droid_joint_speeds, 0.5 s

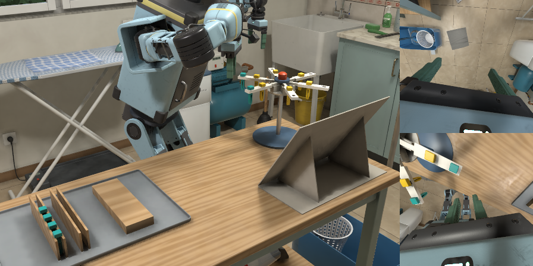R joints 122 41 -79 136 -70 95 88, 300 -139 297, 1 2 -100, 15 -99 -2, 29. L joints 111 129 -80 132 -83 98 -126, 162 539 238, 0 0 -100, -77 64 0, 110. Torso joints 460. Base. Camera 856 -1549 770, -39 82 -42, 90 43 0

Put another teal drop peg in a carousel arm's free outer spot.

[-0.18, 0.98, 0.19, 0.08, -0.04, 0.23, -1.18, 0.74, 0.00, 0.00, 0.00, 0.00, 0.00, 0.00, 0.00, 0.00, 0.000, 0.000, 0.000, 0.000]
